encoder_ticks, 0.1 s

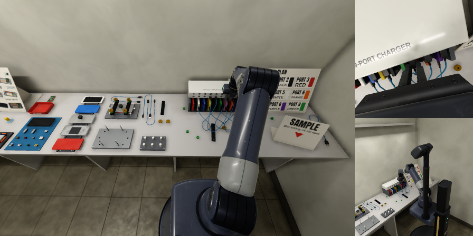R joints 17 63 50 2 58 -14, 683 -184 897, 18 -2 -98, -7 -100 1, 15. Torso joints 523. Base. Head 0 52. Camera 17 153 1541, 61 0 -79, 0 -100 0
2243,2760,2613,2074,2703,1886,15,523,0,0,2048,2048,2640

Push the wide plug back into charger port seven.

2246,2759,2614,2080,2699,1863,0,523,0,0,2048,2046,2639
